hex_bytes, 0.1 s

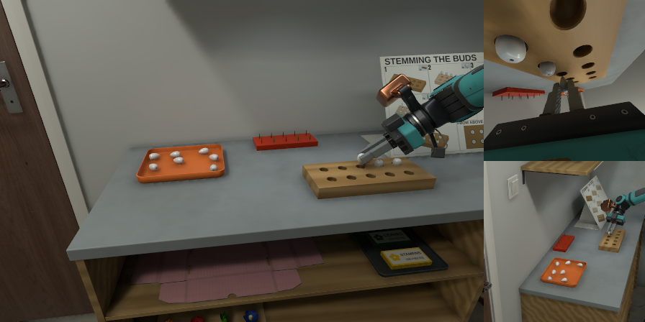R 296 305 648, -76 64 12, -15 0 -99, 14. Camera 1155, -1 43 90, 100 3 0

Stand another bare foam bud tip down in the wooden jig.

81E7FF817800800800E19
